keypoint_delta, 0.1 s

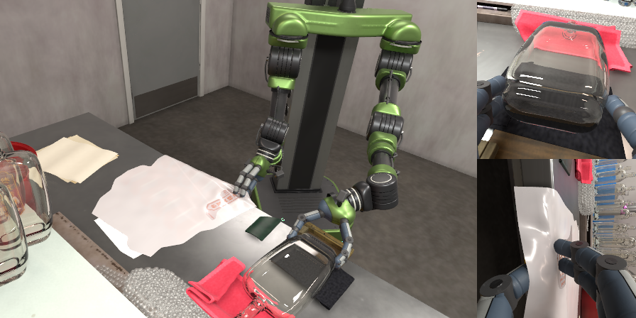R 53 641 799, -49 24 -84, -12 -97 -21, 0, tips 0 -8 146, 12 6 148, -12 8 148. L 223 598 560, -55 35 -76, -81 0 59, 103, tips 0 60 146, 12 -59 147, -12 -60 146. Camera 1403, 4 55 84, 100 -7 0

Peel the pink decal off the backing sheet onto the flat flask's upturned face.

R499500499501505501500497500t500514493i500488494m500485494 L500500500512501491488501508t500491501i500506502m500509501
